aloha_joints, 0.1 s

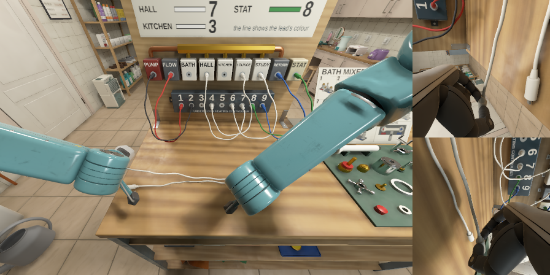R joints 131 13 -127 134 72 -104 105, 420 -208 50, -2 -71 -71, 100 -5 3, 3, tips 18 33 106, 18 58 108, 6 45 64. L joints 128 44 -129 139 44 -99 73, 464 296 50, 9 70 -71, -99 15 3, 3, tips 18 -34 106, 18 -58 108, 6 -44 64. Torso joints 202. Base. Head 0 41. Camera 198 0 412, 75 0 -66, 0 -100 0
[2.231, 0.763, -2.250, 2.433, 0.767, -1.731, 1.267, 0.03, 0.018, -0.034, 0.106, 0.018, -0.058, 0.108, 0.006, -0.044, 0.064, 2.286, 0.222, -2.216, 2.343, 1.256, -1.816, 1.828, 0.03, 0.018, 0.033, 0.106, 0.018, 0.058, 0.108, 0.006, 0.045, 0.064, 0.202, 0.000, 0.000, 0.000, 0.001, 0.722]

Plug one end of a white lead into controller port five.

[2.230, 0.763, -2.250, 2.433, 0.767, -1.732, 1.267, 0.00, 0.018, -0.037, 0.105, 0.019, -0.054, 0.106, 0.006, -0.045, 0.064, 2.286, 0.223, -2.216, 2.343, 1.255, -1.815, 1.828, 0.01, 0.018, 0.037, 0.105, 0.019, 0.054, 0.106, 0.006, 0.045, 0.064, 0.202, 0.000, -0.002, 0.000, 0.002, 0.721]
